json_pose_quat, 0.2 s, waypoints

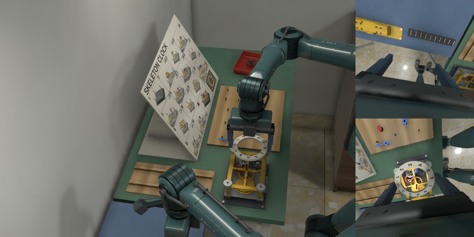R 406 -72 119, -1 -1 -100, -100 -2 1, 99. L 515 307 172, 0 0 -100, 0 -100 0, 110. Base. Camera 323 913 1139, 21 -70 -68, -97 -22 -7
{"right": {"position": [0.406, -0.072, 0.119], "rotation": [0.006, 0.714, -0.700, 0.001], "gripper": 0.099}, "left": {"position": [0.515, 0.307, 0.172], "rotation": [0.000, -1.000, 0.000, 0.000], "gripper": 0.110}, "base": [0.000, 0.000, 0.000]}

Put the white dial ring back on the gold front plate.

{"right": {"position": [0.408, -0.038, 0.111], "rotation": [0.003, 0.714, -0.700, 0.000], "gripper": 0.089}, "left": {"position": [0.515, 0.307, 0.173]}}
